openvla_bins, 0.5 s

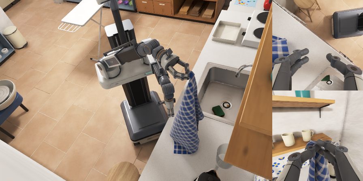R 234 -71 980, 63 62 -46, -77 58 -28, 0, tips 0 -3 144, 12 6 146, -12 5 146. L 231 143 1472, 16 62 77, -10 -76 64, 44, tips 0 31 145, 12 -30 147, -12 -30 146. Camera 2336, -17 -60 -78

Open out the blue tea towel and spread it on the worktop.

171 142 156 128 128 128 1 128 128 128 128 128 128 128 128 128 116 169 115 155 218 237 88 128 128 128 128 128 128 128 128 128
